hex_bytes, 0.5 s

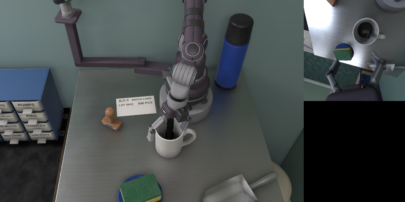R 37 629 436, -15 99 -8, 87 17 47, 82. Camera 788, 0 76 65, 100 0 0

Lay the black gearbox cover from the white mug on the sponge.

9EC9317326D66ADCE51C0
